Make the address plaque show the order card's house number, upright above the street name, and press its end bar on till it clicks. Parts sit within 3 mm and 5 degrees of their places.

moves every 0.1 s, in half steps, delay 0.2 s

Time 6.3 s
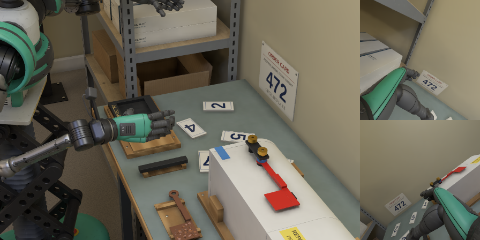C534 R480722583533528590594490468096t515488623i521606624m504606625r487607622l472604602e363747549 L493694698575549456452496412096t515512623i521394624m504394625r487393622l472396602e413715761

hold
R500506500 L500506500e506530486
R500522500e505526509 L502522499e516584460
R502540499e505546513 L504540498e524628434
R502548499e506554515 L504548500e525644417
R503544501e505554511 L506540524513494498500e528670362
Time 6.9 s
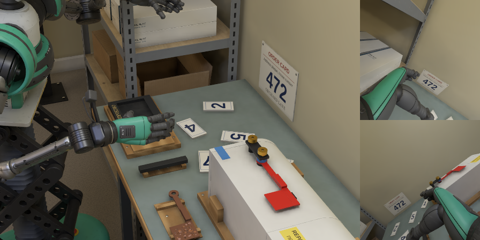C534 R480727583533528590594490468096t515488623i521606624m504606625r487607622l472604602e363751551 L493698697575550456451495413096t515512623i521394624m504394625r487393622l472396602e416730754

R500530500e506546508 L504536507503498501500e531662315
R497512499e505528506 L500524491495500503500e520598364
hold
R496496502
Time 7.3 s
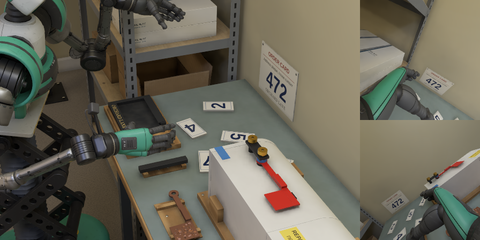C534 R480734583533528590594490468096t515488623i521606624m504606625r487607622l472604602e364759552 L494706698574551456451496413096t515512623i521394624m504394625r487393622l472396602e420755732

L498500501
L500502500498500501500
hold
L502500499 B502496501
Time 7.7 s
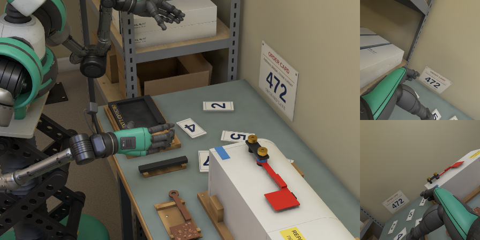C534 R479733583533528590594490468096t515488623i521606624m504606625r487607622l472604602e364760553 L494706698575550456452496412096t515512623i521394624m504394625r487393622l472396602e421758725

B505488503
B509477506
B513468508
B516459510
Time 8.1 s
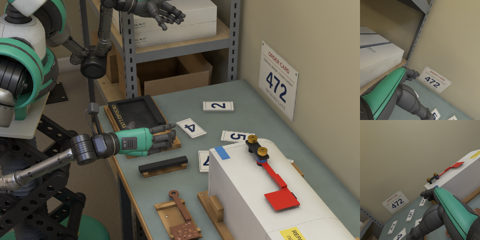C534 R482733581532528590595490469096t515488623i521606624m504606625r487607622l472604602e367760549 L495706695575550456452494412096t515512623i521394624m504394625r487393622l472396602e422758721

B519451511
B522445513
R501500497 B525440515
B526436516
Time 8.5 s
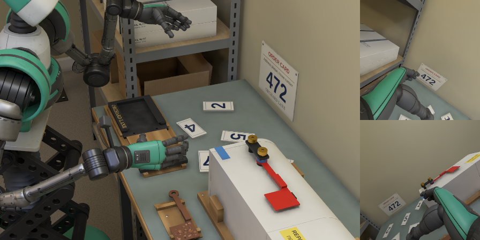C534 R491733564530528591596490472096t515488623i521606624m504606625r487607622l472604602e378760529 L501706679576550459455495411096t515512623i521394624m504394625r487393622l472396602e428758704

B527433517
B528433517
B527434516
B526436515
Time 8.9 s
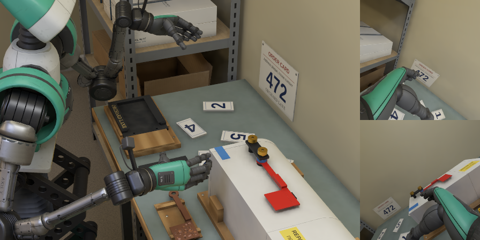C534 R505733546526528593597490476096t515488623i521606624m504606625r487607622l472604602e390760510 L509706661578550462459495409096t515512623i521394624m504394625r487393622l472396602e434758686

B525439515
B523444514
B520451512
B516458510
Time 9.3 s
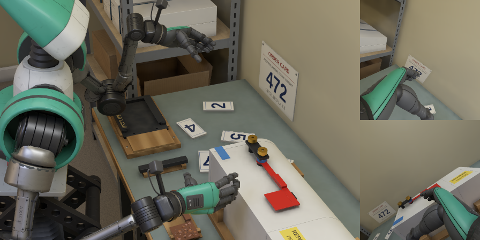C534 R520733526522528594598490480096t515488623i521606624m504606625r487607622l472604602e407760484 L519706641579550466463495407096t515512623i521394624m504394625r487393622l472396602e443758662

B513467509
B509476506
B506486503
hold
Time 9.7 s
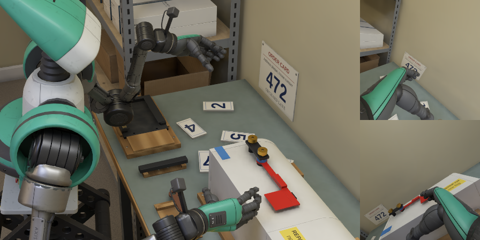C534 R530734513519527594598490483096t515488623i521606624m504606625r487607622l472604602e419760468 L526706629580551468466495406096t515512623i521394624m504394625r487393622l472396602e449758647

hold
hold
hold
hold
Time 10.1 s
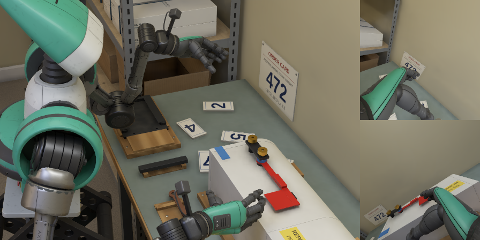C534 R531733513519528594598490484096t515488623i521606624m504606625r487607622l472604602e422760465 L527706628580550468466495406096t515512623i521394624m504394625r487393622l472396602e451758644

hold
hold
hold
hold
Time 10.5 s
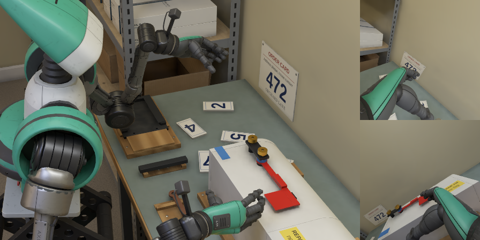C534 R531733512519528594598490483096t515488623i521606624m504606625r487607622l472604602e422760465 L527706627580550468466495406096t515512623i521394624m504394625r487393622l472396602e451758644

L499500498
L503500492505504502500
L505498484513510503500
L508498476521518505500
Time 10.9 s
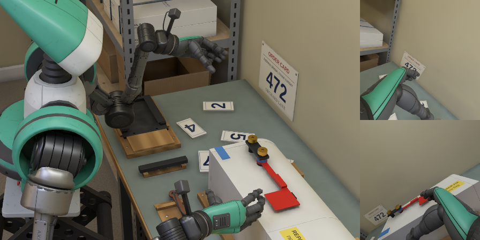C534 R531733512519528594598490483096t515488623i521606624m504606625r487607622l472604602e422760465 L527706627580550468466495406096t515512623i521394624m504394625r487393622l472396602e451758644

L508500467527524509500
L508502458535530511500
L508504451542536512500
L508508446549540513500
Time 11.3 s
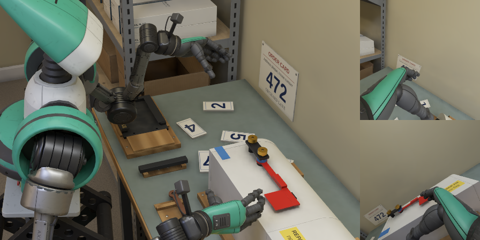C534 R531733512519528594598490483096t515488623i521606624m504606625r487607622l472604602e422760465 L528707620571561467451510414096t515512623i521394624m504394625r487393622l472396602e454755647

L507512444557544515500
L506518445563548517500
L504526451568552519500
L500534457574556521500
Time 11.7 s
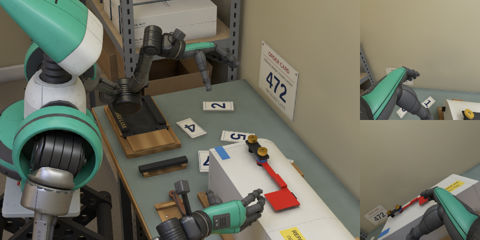C534 R531733512519528594598490483096t515488623i521606624m504606625r487607622l472604602e422760465 L530710610554580476426533441096t515512623i521394624m504394625r487393622l472396602e458748652

L498540465579558522500
L497544477583560525500e515444537
L497548490586562528500e512438541
L497550508587562529500e508436541
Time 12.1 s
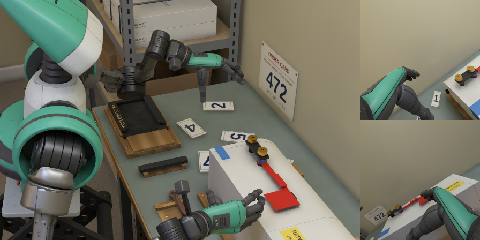C534 R531733512519528594598490483096t515488623i521606624m504606625r487607622l472604602e422760465 L529717604538592502408538488096t515512623i521394624m504394625r487393622l472396602e461741656

L496552522586562532500e501438538
L495552539584562538500e495436539
L495550552579560540500e491434539
L496546567575560545500e486434539
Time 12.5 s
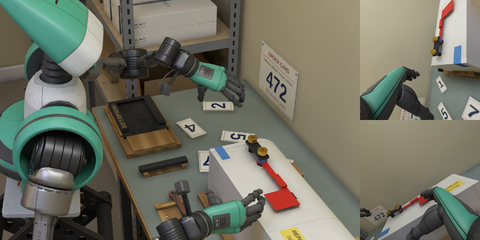C534 R531733512519528594598490483096t515488623i521606624m504606625r487607622l472604602e422760464 L528727608528585545410506543096t515512623i521394624m504394625r487393622l472396602e463729664

L495542577569558548500e481438537
L494536584563558549500e474440533
L490534590553556551500e466442535
L486530595545552553500e465446532
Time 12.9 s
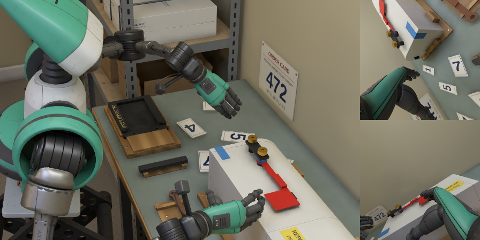C534 R531733512519528594598490483096t515488623i521606624m504606625r487607622l472604602e422760464 L527736623529562573441451564096t515512623i521394624m504394625r487393622l472396602e460715672

L482528597535550552500e459452530
L481524595526548552500e459456525
L477524591517546550500e455462526
L474522585510542546500e458468519
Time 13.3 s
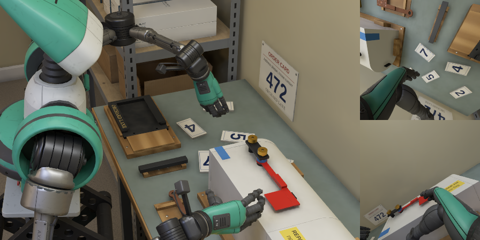C534 R531733512519528594598490483096t515488623i521606624m504606625r487607622l472604602e422760465 L524742645537551578495418556096t515512623i521394624m504394625r487393622l472396602e451702679

L471522580502540544500e457472517
L469520572497538538500e456476516
L468524564491536534500e456484516
L469520554488532529500e462488513
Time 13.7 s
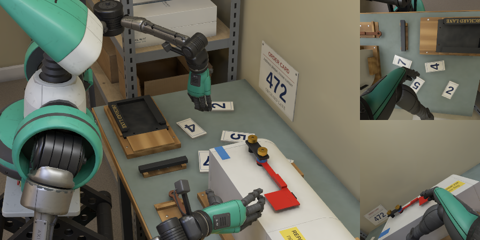C534 R531733512519528594598490484096t515488623i521606624m504606625r487607622l472604602e422760465 L518747661541561568536421549096t515512623i521394624m504394625r487393622l472396602e441696683

L470520547483530524500e463492510
L473518539483528520500e464496509
L473516532481524516500e466498508
L477518525481522512500e474500507
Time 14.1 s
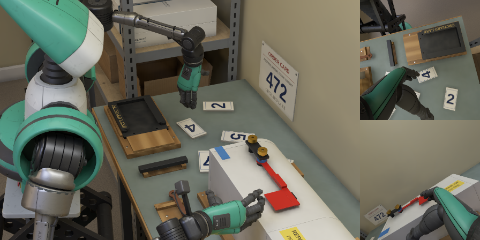C534 R531733512519528594598490483096t515488623i521606624m504606625r487607622l472604602e422761464 L513752669543573553557433547096t515512623i521394624m504394625r487393622l472396602e435695685

L481514519484518508500e476502506
L485510514487516505500e479500506
L488510511488512504500e482500505
L490506507490510503500
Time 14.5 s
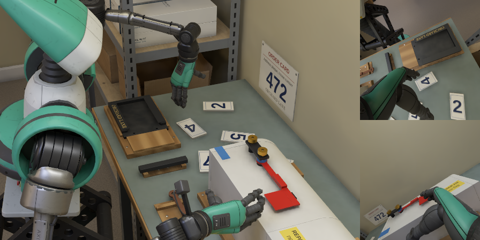C534 R531733512519528594598490483096t515488623i521606624m504606625r487607622l472604602e422760465 L508755673544582537569443545096t515512623i521394624m504394625r487393622l472396602e429695686

L494504505495506503500
L496502502496502502500
hold
hold
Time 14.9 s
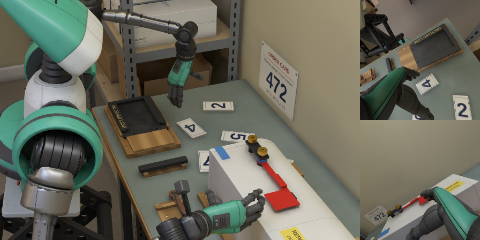C534 R531733512519528594598490483096t515488623i521606624m504606625r487607622l472604602e422760465 L506757675544585529573447544096t515512623i521394624m504394625r487393622l472396602e426695687

hold
Li499500500m500505500r500501500
Li497500500m500529496r500518501l500506503
Li496500500m501554477r501548490l503533507
Li495500500m502553460r502563461l507560489
Lm502532455r502545449l507558460
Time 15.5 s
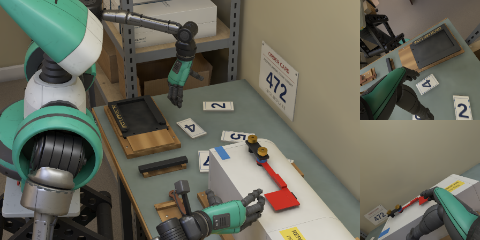C534 R531733512519528594598490483096t515488623i521606624m504606625r487607622l472604602e422760465 L506757675544585529573447544094t515512623i519394624m504412624r488404623l472399604e426695687

Lr501519459l502531454
Lm500501489r501503483l500506468
Lm500501496r501500496l501498489
Lr500500495l501499496
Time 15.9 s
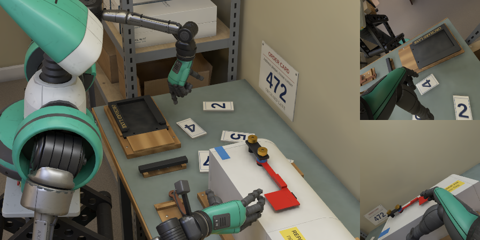C534 R531733512519528594598490483096t515488623i521606624m504606625r487607622l472604602e422760465 L506757675544585529573447544072t515512623i515395624m506456577r489460572l478462567e426695687

Ll501500498
Lr500500497
hold
L500500500t500498501i500508502
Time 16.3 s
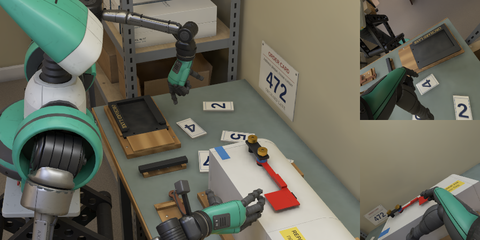C534 R531733512519528594598490483096t515488623i521606624m504606625r487607622l472604602e422760465 L506757675544585529573447544072t515512623i515395624m506457574r490460567l479461560e426695687

L500508500499500503500t500493502i500513502
L500520500496500506500t500488501i500516497
L502538499494500510500t500487501i500512494
L505552497491502514500t500490500i500504497
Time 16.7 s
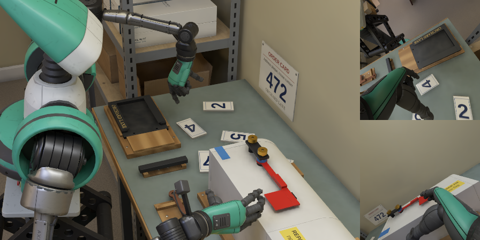C534 R531733512519528594598490483096t515488623i521606624m504606625r487607622l472604602e422760465 L506758675543586529573448544063t515509624i515405626m506457574r490460566l479461559e426695687

L508564498483502529500i500502496
L509570500473500543500t500499497e598500472
L511578499468498548500t500498497e612512460
L511586499471498544500t500496493
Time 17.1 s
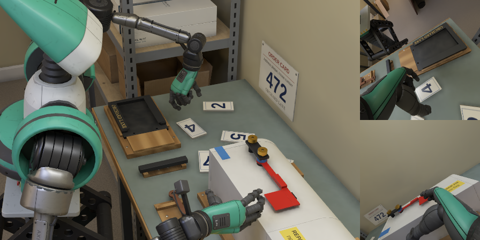C534 R531733512519528594598490483096t515488623i521606624m504606625r487607622l472604602e422760465 L507769674529593520580464548046t515496625i515414620m506457574r490460566l479461559e434695685

L506578499479500533500t500494499i500505500r500500499
L503556501489500517500t500501501i499500500
L501528502t500500497i500499500
L498508501500500500500t499500496
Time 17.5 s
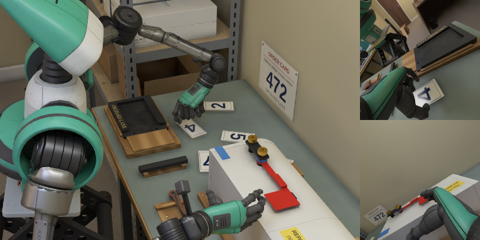C534 R531733512519528594598490483096t515488623i521606624m504606625r487607622l472604602e422760465 L508786673502600501585498552040t515492621i515417618m506457574r490460566l479461559e456701677

Lt499499496
Lt500500498
L501500502
hold
L501502502
